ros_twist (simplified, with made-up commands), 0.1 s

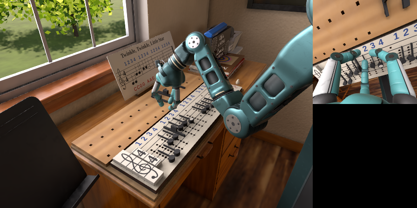R 302 -363 95, 9 -8 -99, -98 15 -10, 26, tips 0 -21 153, 18 11 153, -18 11 153. Base. Camera 432 315 528, -11 -84 -53, -99 15 -3

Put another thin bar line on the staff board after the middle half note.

twist: {linear: {x: 0.025, y: -0.218, z: 0.006}, angular: {x: 0.20, y: 0.01, z: -0.70}}
gripper: {position: 0.026}
thumb: {thumb_x: 0.000, thumb_y: 0.000, thumb_z: 0.000}
index: {index_x: 0.000, index_y: 0.000, index_z: 0.000}
middle: {middle_x: 0.000, middle_y: 0.000, middle_z: 0.000}
cmd_vel: {linear: {x: 0.000, y: 0.000}, angular: {z: 0.00}}
